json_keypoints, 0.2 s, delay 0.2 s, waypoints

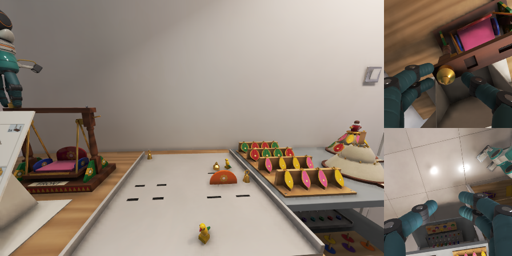R 363 -407 328, 1 1 -100, -65 76 0, 29, tips 0 -24 145, 12 23 146, -12 23 147. L 55 771 285, 0 0 -100, 37 -93 0, 38, tips 0 27 146, 12 -28 147, -12 -27 146. Base. Head 46 11. Camera 173 67 285, 68 70 -20, 72 -70 0
{"right": {"points": [361.2, -408.4, 447.7, 378.7, -425.8, 327.7, 346.7, -388.2, 327.7], "thumb": [0.0, -23.7, 145.3], "index": [11.5, 22.7, 146.3], "middle": [-11.5, 22.9, 146.7]}, "left": {"points": [54.4, 771.3, 405.1, 65.5, 744.2, 285.2, 44.3, 797.8, 285.0], "thumb": [0.0, 27.4, 145.7], "index": [11.5, -27.5, 147.1], "middle": [-11.5, -27.2, 146.5]}, "base": [0.0, 0.0, 0.000], "head": [0.798, 0.200]}

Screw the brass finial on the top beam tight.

{"right": {"points": [361.2, -408.1, 447.9, 378.5, -425.2, 327.8, 346.8, -387.9, 327.9], "thumb": [0.0, -23.9, 145.6], "index": [11.5, 23.0, 146.4], "middle": [-11.5, 23.3, 146.8]}, "left": {"points": [54.5, 771.3, 408.1, 65.6, 743.8, 288.2, 44.2, 798.1, 288.0], "thumb": [0.0, 28.0, 145.6], "index": [11.5, -27.5, 147.0], "middle": [-11.5, -26.7, 146.2]}, "base": [0.2, 0.0, 0.000], "head": [0.796, 0.200]}
